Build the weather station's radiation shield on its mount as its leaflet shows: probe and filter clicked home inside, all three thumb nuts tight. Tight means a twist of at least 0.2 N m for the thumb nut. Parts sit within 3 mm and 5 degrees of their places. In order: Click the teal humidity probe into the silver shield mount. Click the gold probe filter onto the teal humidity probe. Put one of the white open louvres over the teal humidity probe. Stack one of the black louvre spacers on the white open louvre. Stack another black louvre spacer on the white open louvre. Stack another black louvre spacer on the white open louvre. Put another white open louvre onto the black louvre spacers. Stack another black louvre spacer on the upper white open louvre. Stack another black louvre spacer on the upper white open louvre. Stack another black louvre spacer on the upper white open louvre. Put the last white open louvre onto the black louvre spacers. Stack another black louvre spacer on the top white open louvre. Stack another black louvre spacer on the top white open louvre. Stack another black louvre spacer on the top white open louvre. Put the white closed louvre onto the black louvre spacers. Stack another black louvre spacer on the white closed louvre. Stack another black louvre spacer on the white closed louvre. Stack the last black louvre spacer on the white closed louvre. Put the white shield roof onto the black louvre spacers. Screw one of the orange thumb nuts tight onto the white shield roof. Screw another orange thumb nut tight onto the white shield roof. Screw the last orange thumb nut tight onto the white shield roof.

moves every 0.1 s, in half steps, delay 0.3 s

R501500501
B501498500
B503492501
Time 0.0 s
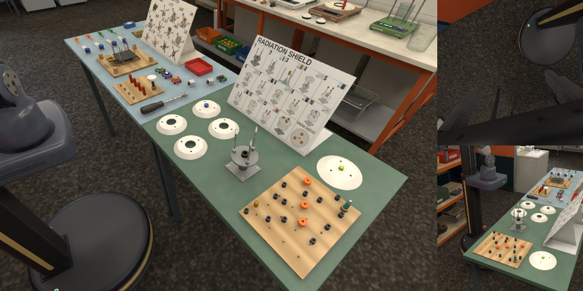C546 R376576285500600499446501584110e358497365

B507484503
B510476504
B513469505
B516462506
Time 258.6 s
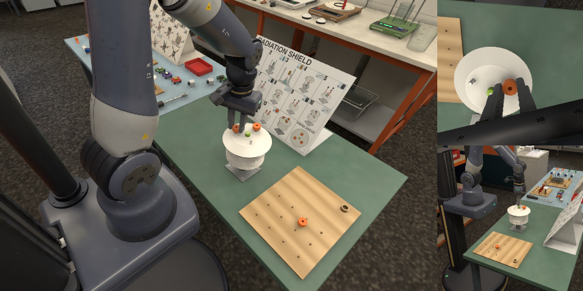C546 R515618382500600500419500558023e475499341

R500500500501610501500
R500500500501610501500
R500500500501608499500
R500500500501610499500
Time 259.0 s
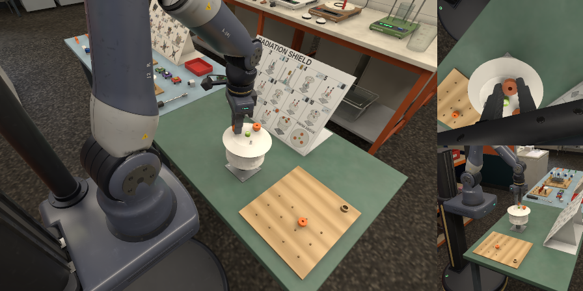C546 R515618382501600500489500599023e474499341

R500500500500610500500
R500500500500612500500
R500500500500610500500
R500500500501610499500
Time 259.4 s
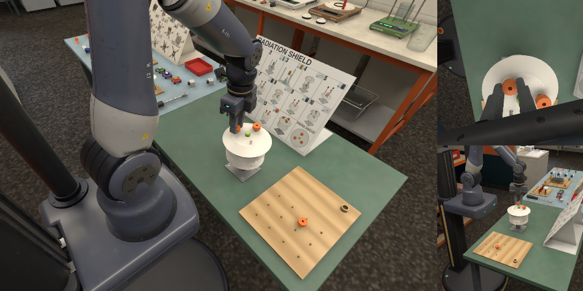C546 R515618382501600501566499575023e474499341

R500500500501610499500
R500500500500600500500
R500500500500558500500
R500500500500518500500
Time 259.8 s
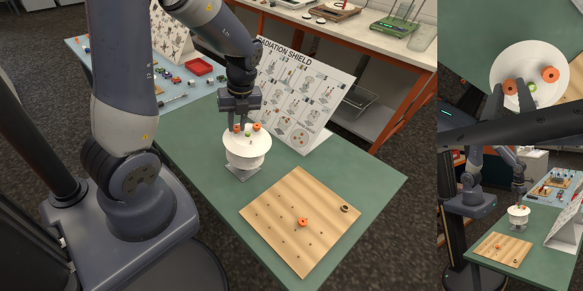C546 R515618382500600500600500501023e474499341

hold
hold
R500500500500500500510
R500500500500500500508
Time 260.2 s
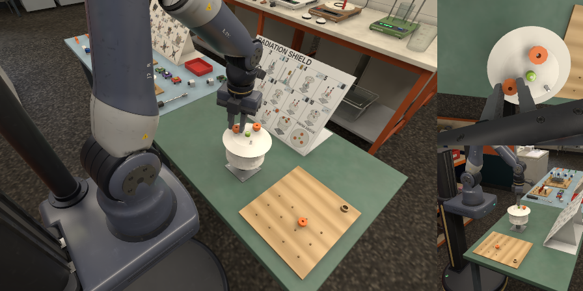C546 R515618382500600500590500456023e475499341

hold
R500498497
R500498497501488499500
R500500497500448500500
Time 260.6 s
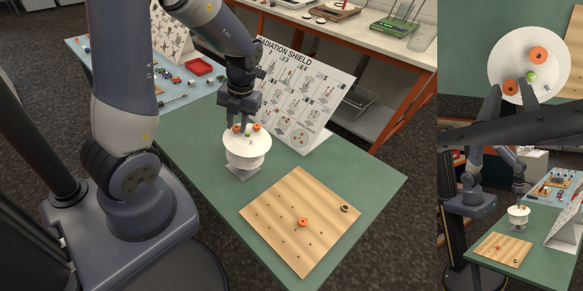C546 R515619382500600500589500455032e475499341

R500500500500410500500
R500500500500394500500
R500498497500392500500
R500498497500390500500
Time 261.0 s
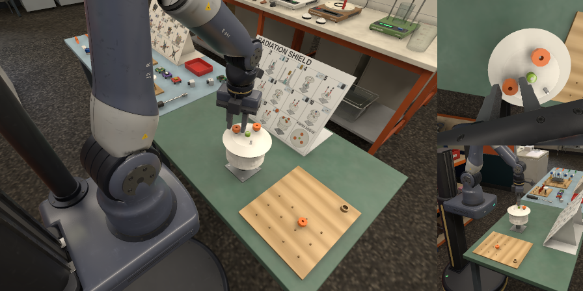C546 R515618382501600501596500471031e474499341

R500500500500390500500
R500500500500390500500
R501500499500390500500
R500498497500390500500
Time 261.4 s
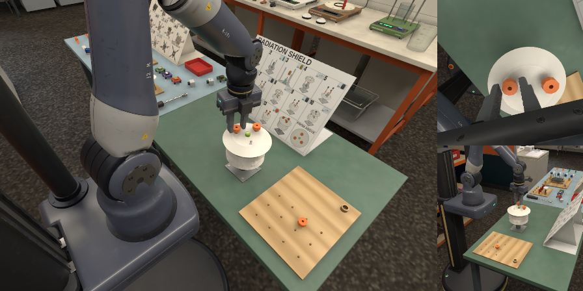C546 R515618382501600501586499550031e474499340

R499500499499388501500
R499500499499392501500
R501500499500390500500
R501498499500390500500
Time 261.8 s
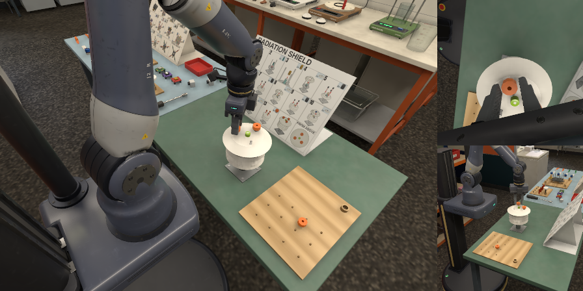C546 R516618382501600501520499598031e474499340

R499498499500390500500
R499500499500390500500
R500500497500390500500
R501500499500388500500
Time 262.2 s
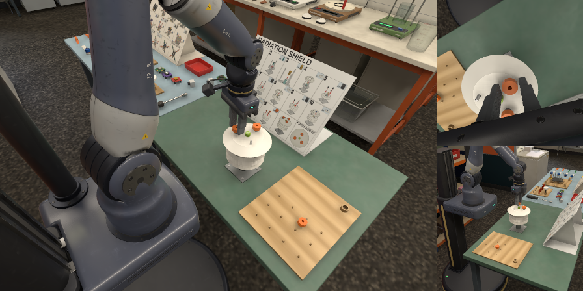C546 R516618382500600500441500581031e475499341

R500500500500392500500
R500500500500390500500
R500498497500390500500
R500498497500390500500
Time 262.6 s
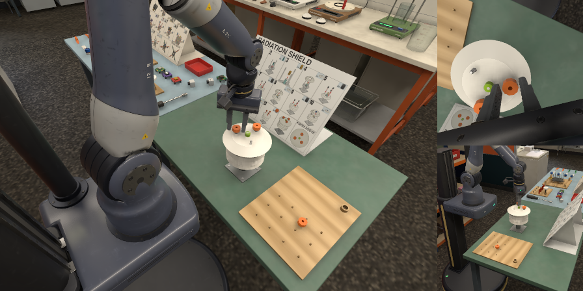C546 R515618382500600501401500511031e475499341

R499500499500388500500
R500500500500392500500
R501498499500392500500
R501498499500388500500
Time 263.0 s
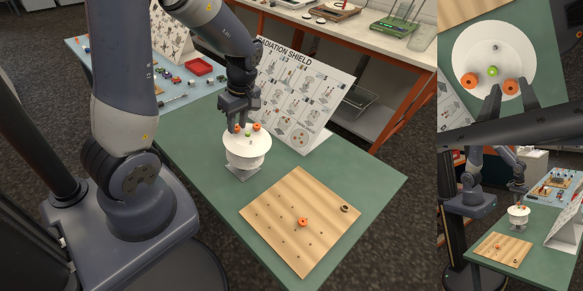C546 R515618382500600501426501433031e474499341

R499500499500400500500
R499500499500442500500
hold
R501500499500498500500
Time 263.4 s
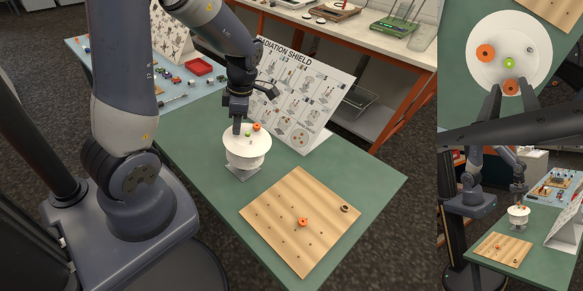C546 R516618382500600500499500400031e475499341

R501500499500500500483
hold
R499498499
hold
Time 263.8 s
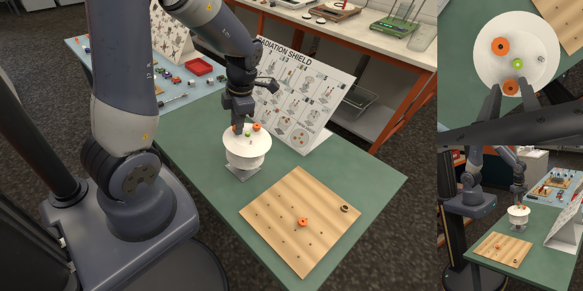C546 R515618382500600500525500403031e475499341

hold
hold
R499498499501546499500
R499498499501592499500
R499498499500610500500
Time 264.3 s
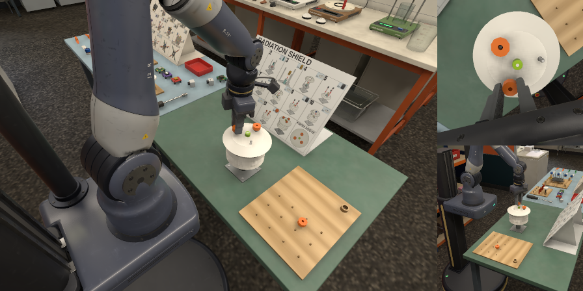C546 R516619382500600500525500403023e475499341

R500498500500612500500
R500498500500612500500
R500498500501608501500
R500498500501610501500
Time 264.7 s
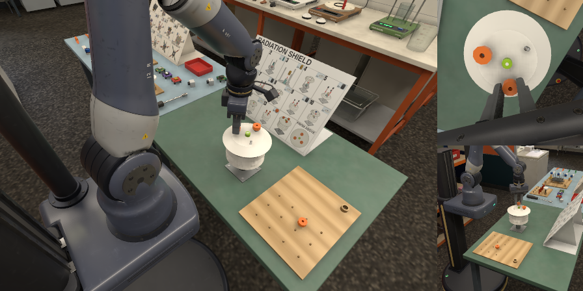C546 R516619382501600500472501404023e474499341

R500498500500612500500
R500498500500610500500
R500498500501608499500
R500498500501610499500
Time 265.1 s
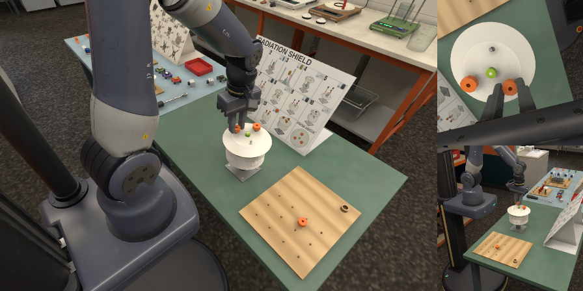C546 R515619382500600500410500457022e475499341

R500498500500610500500
R500498500500612500500
R500498500500612500500
R500498500501612499500
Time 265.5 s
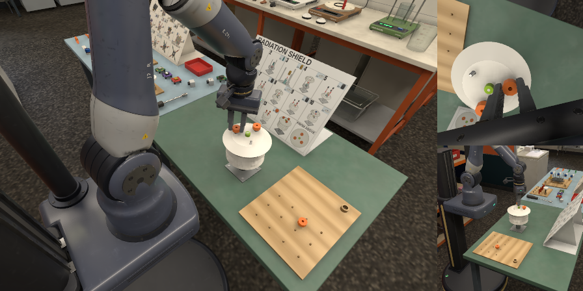C546 R515619382500600500404500527022e475499341

R500498500501604499500
R500498500500582500500
R500498500500560500500
R500498500500550500500
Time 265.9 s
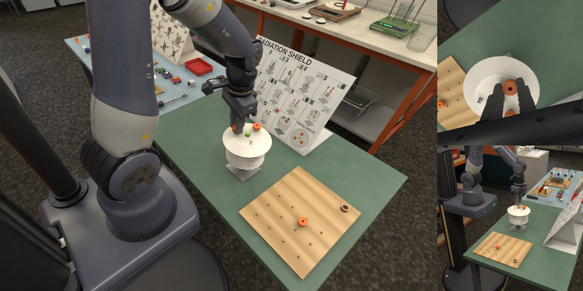C546 R515619382500600500467500594022e475499341

R501498499500546500500
R501498499500546500500
R501498499500546500500
R501498499500546500500
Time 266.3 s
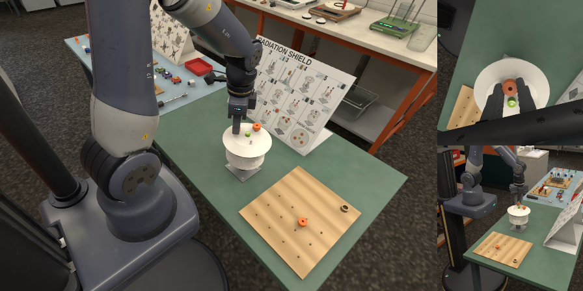C546 R515619382500600500517500599022e475499341

R501498499500544500500
R501498499500544500500
R501498499500546500500
R501498499500546500500
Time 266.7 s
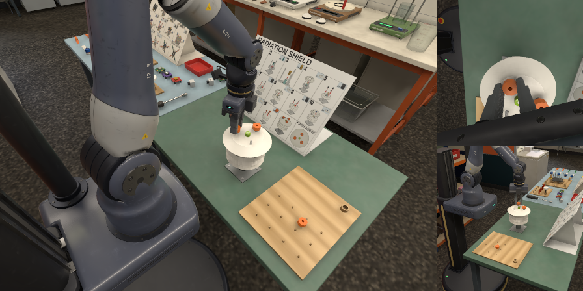C546 R515619382500600500550499587022e475499341

R501498499500546500500
R501498499500536500500
R501500499500488500500
hold
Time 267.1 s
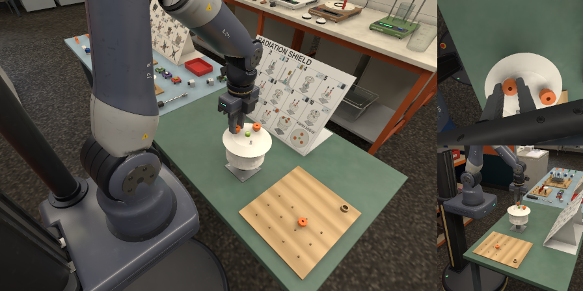C546 R515619382500600500576500565022e475499341

hold
hold
hold
R501500499500514500500
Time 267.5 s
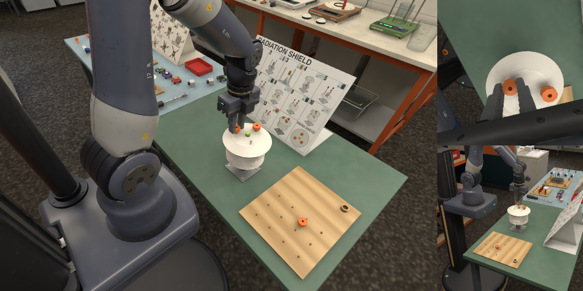C546 R515619382500600500579500561022e475499341

R501500499500530500500
R501500499500526500500
hold
hold
R501500499500502500513
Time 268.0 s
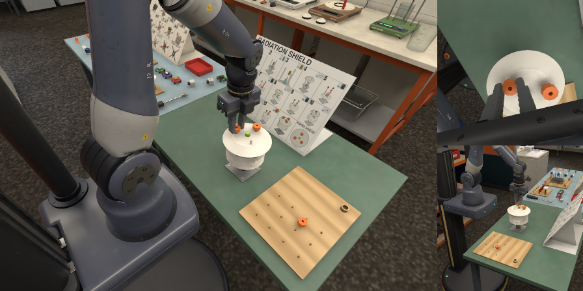C546 R515619382500600500585500553022e475499341

hold
hold
hold
hold
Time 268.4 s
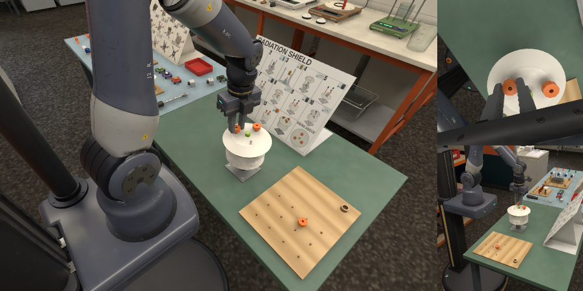C546 R515619382500600500587500550024e475499341

R499498499
hold
hold
hold
R502482496
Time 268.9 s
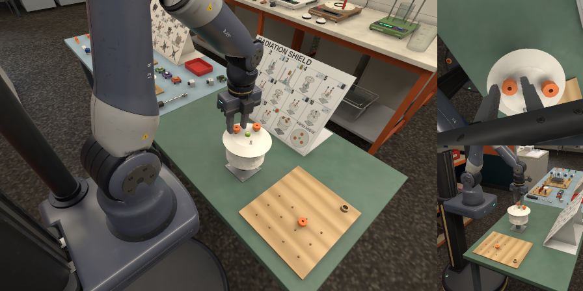C546 R516619382500600500587500549035e475499341

R506466492500496500500
R523466475500476500500
R544476456500454500500
R562488437500438500500
R570498426500430500500
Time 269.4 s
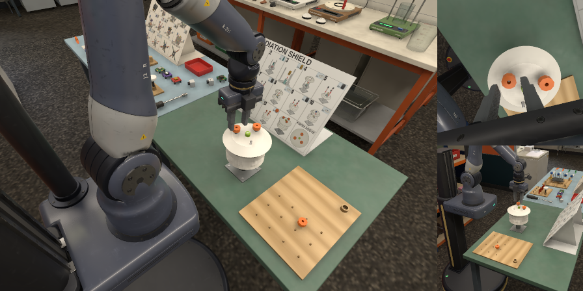C546 R517614381500600500585500552035e473498339

R571508423500428500500
R568516426500428500500
R566526427500426500500
R557536433500428500500
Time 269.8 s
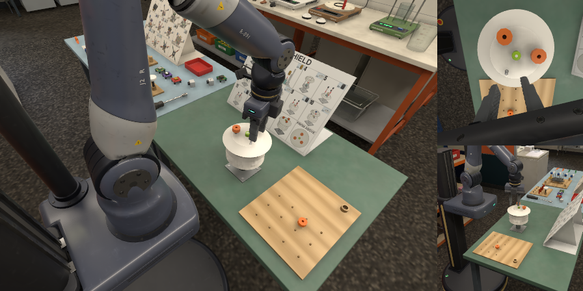C546 R530612367500600501552499585035e475498334

R553546431499424499500
R549554432499424499500
R548562434499426499500
R548564434499426499500
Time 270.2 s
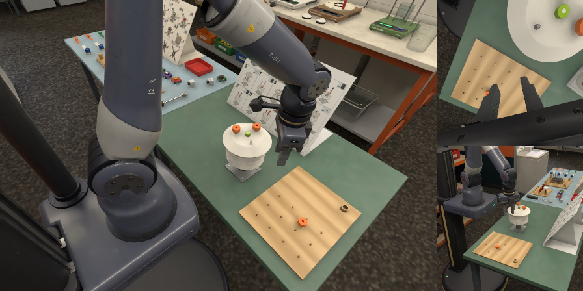C546 R544618351499600501499499600035e485500333

R545564434500426500500
R545564436500428500500
R536558450500444497500
R521550467500462497500
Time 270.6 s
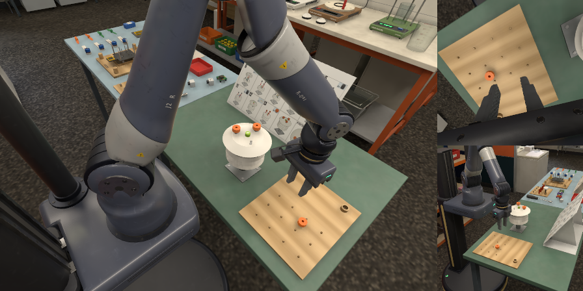C546 R554632337499600500445499584035e500507330

R511538482499480499500
R504528493
R500516497
R499504499500500500500
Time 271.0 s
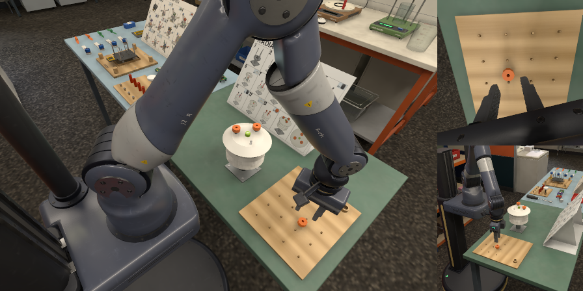C546 R561644327500600501419500558035e513515325

hold
hold
hold
hold
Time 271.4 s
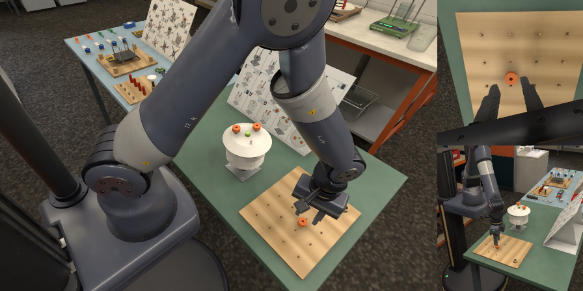C546 R561647326500600500418500557035e516517325

R499498501
hold
hold
R497500500
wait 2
R500510500500498500500
R500520500500496500500
R497530500500494500500
R497534500
R497528500500498500500
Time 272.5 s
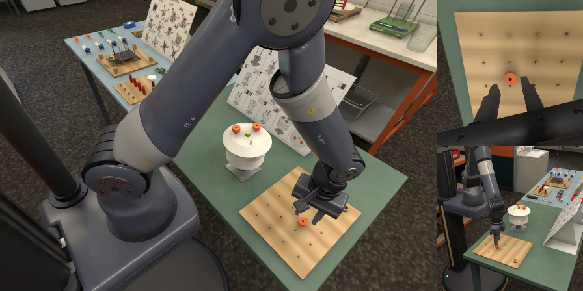C546 R561647327500600500418500557035e517518325

R500518500
R500508500
hold
hold
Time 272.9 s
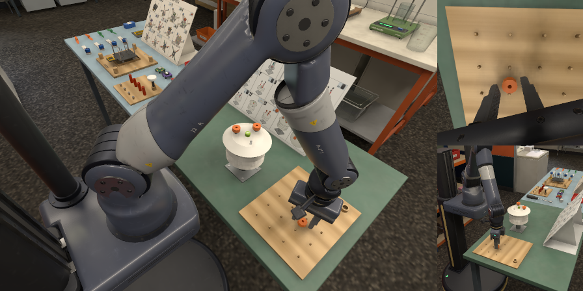C546 R561654327500600500416500554035e521522325

R499498499500500500464
hold
hold
hold
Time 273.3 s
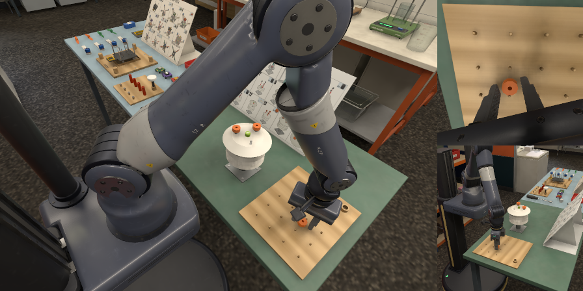C546 R561655327500600500416500554035e522523325

hold
hold
hold
hold
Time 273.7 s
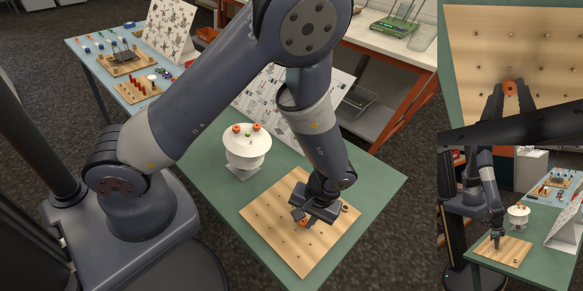C546 R561655327499600500416500554022e522523325

R500482500
R499462501500498500500
R491444508500488500500
R484432521500474500500
R472428537500450500500
R461428552500428500500
R455430561501418501500
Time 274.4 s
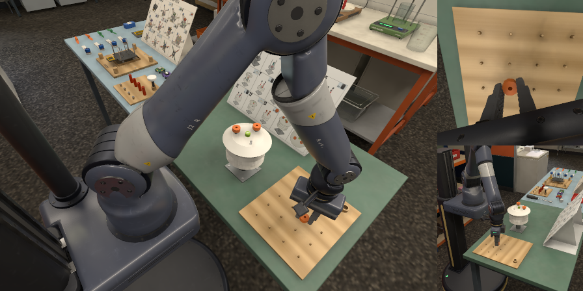C546 R561648327500600500414500551022e517518326

R455430561501418501500
R455430561501418501500
R456434558501418501500
R457438557501416501500
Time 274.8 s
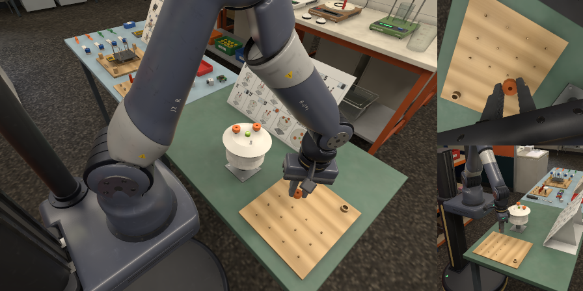C546 R553633338500600499400500505022e502508330

R459446552501418501500
R456456552501424501500
R450464555501428501500
R443472559501432501500
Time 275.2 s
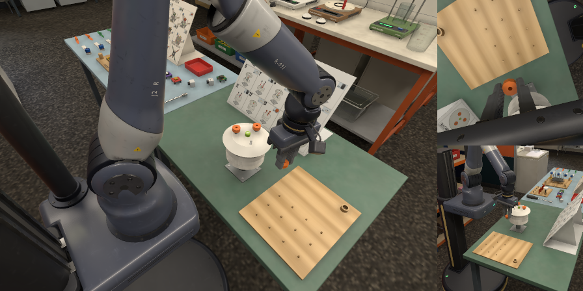C546 R544618351500600500417500444022e486501332

R440482556501438501500
R453492541500454500500
R469496526500470500500
R488498511501486501500
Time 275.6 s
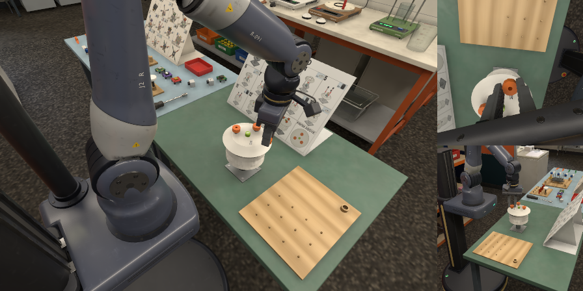C546 R533610364500600500459500409022e475498333

R497500503
hold
hold
hold
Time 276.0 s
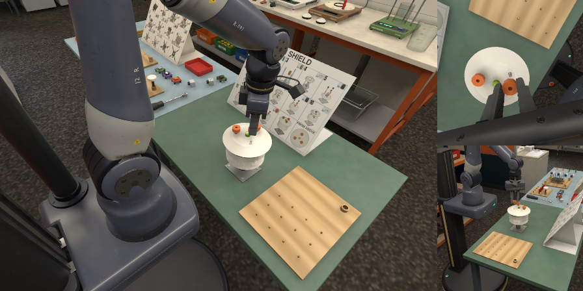C546 R525608370500600499483499401022e472497333

hold
hold
R501500499
hold
R500500497
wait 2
R501510499
R500524497501500499500
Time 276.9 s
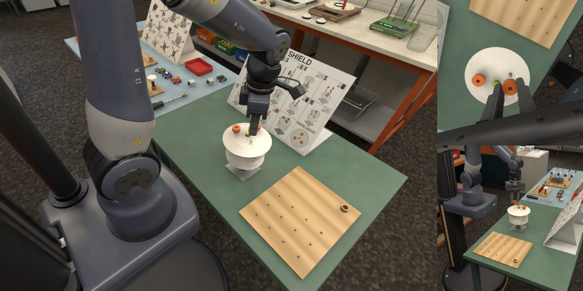C546 R525609370500600500483500401022e472497333

R499528499
R499526499
R499520499
R499516499
